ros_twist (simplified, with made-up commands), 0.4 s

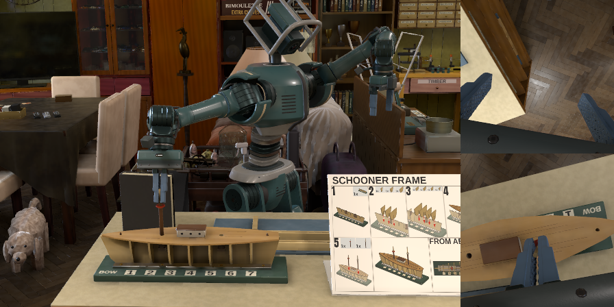R 242 -796 204, 23 -30 -93, -79 -61 0, 5. L 404 101 317, 0 0 -100, 0 100 0, 110. Base. Camera 1262 -1717 667, -63 74 -25, 76 65 -2

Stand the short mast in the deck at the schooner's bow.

right_twist: {linear: {x: 0.001, y: 0.000, z: -0.039}, angular: {x: 0.00, y: 0.00, z: 0.00}}
right_gripper: {position: 0.000}
left_twist: {linear: {x: 0.000, y: 0.000, z: 0.000}, angular: {x: 0.00, y: 0.00, z: 0.00}}
left_gripper: {position: 0.110}
cmd_vel: {linear: {x: 0.000, y: 0.000}, angular: {z: 0.000}}
